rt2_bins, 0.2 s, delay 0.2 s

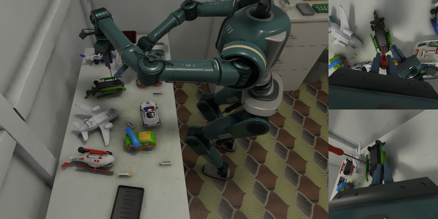R 591 196 826, 45 74 -50, 56 -67 -49, 6. L 587 239 946, 1 5 -100, 12 -99 -4, 17. Base. Camera 77 891 1614, 22 -58 -79, -93 -36 0

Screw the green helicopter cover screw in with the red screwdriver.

0 128 128 128 128 128 128 255 127 128 128 126 124 216 236 128 128 128
